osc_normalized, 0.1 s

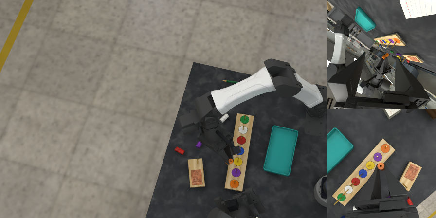R 340 -33 95, -30 37 -88, 63 77 10, 15. L 271 98 110, 2 -87 -50, 85 28 -45, 75. Camera 342 571 1801, 13 -40 -91, -98 -17 -7

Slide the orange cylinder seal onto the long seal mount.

[-0.027, 0.077, 0.009, 0.043, 0.087, -0.039, 0.87, 0.000, 0.000, 0.000, 0.000, 0.000, 0.000, -1.00]
